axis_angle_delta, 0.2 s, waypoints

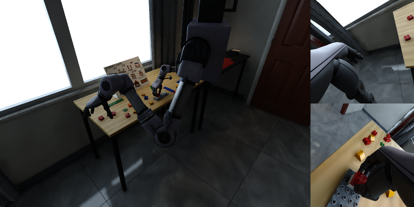R 350 -331 45, 1 0 -100, 44 90 0, 25, tips 15 27 124, 22 67 125, 5 67 125, -12 42 56, -28 40 52. L 461 340 288, 0 0 -100, -100 0 0, 96, tips 15 12 123, 26 -105 124, 5 -106 125, -16 -106 122, -40 -102 103. Base. Camera 4 895 789, 24 -80 -55, -96 -28 -1

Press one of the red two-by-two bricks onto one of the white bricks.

right position: 0.0 0.0 0.1; rotation: -0.33 0.94 0.06 0.3; gripper: 1.1; thumb: 0.1 1.2 -0.3; index: -0.1 -0.6 -0.2; middle: 0.0 -0.6 -0.2; ring: 0.0 0.1 0.0; little: 0.0 0.0 -0.1
left position: -0.1 0.0 0.0
base: 0.0 0.0 0.0
